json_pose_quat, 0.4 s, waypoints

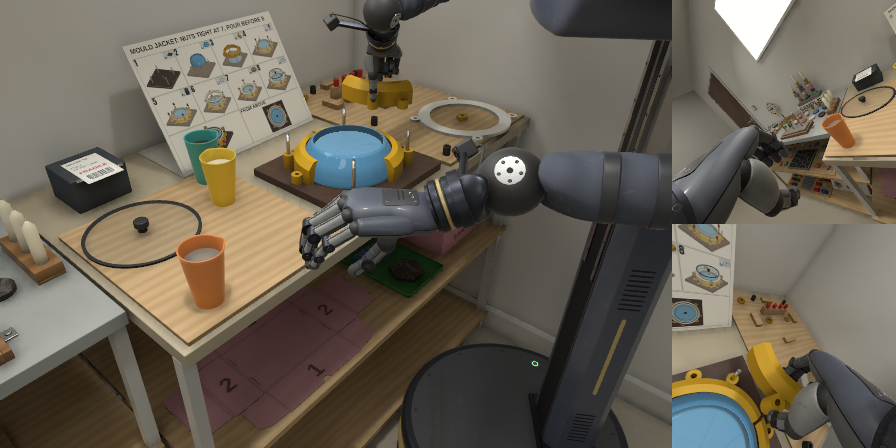R 389 -317 955, 0 1 -100, 2 -100 -1, 34, tips 16 19 124, 24 69 125, 7 66 125, -10 43 56, -22 42 51. L 374 354 992, 50 7 -86, -86 -11 -50, 44, tips 15 -18 124, 21 -76 125, 4 -77 125, -12 -77 121, -27 -78 109. Base. Camera 291 866 1396, 13 -82 -56, -99 -15 -1
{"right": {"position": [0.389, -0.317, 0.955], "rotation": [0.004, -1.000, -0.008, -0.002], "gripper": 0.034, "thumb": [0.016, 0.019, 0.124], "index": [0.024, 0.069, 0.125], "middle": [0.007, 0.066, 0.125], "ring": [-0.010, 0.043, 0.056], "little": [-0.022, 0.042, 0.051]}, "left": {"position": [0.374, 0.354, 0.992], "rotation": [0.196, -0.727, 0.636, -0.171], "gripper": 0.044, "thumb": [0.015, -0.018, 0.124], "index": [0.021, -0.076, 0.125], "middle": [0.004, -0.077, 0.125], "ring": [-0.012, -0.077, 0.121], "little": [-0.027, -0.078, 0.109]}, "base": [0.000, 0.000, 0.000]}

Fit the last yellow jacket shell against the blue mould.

{"right": {"position": [0.400, -0.175, 0.981], "rotation": [0.004, -0.996, -0.093, -0.001], "gripper": 0.019, "thumb": [0.019, 0.055, 0.113], "index": [0.022, 0.053, 0.120], "middle": [0.006, 0.050, 0.118], "little": [-0.021, 0.041, 0.051]}, "left": {"little": [-0.027, -0.079, 0.109]}}
